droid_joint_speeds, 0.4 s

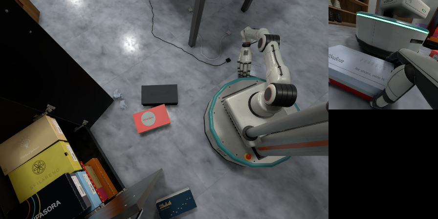R joints 28 95 45 -48 119 162, 406 -273 51, -45 -14 -88, -72 65 26, 131, tips 21 -9 175, 30 149 175, 6 139 178, -17 141 172, -39 140 150. Torso joints 6. Base. Camera 4 635 1468, 25 -7 -97, -39 -92 -3

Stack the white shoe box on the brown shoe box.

[0.00, 0.00, 0.00, 0.00, 0.00, 0.00, 0.10, -0.001, 0.021, 0.007, 0.000, -0.021, 0.008, 0.000, -0.022, -0.003, 0.000, -0.021, 0.000, 0.001, -0.017, 0.005, 0.000, 0.000, 0.000, 0.000]
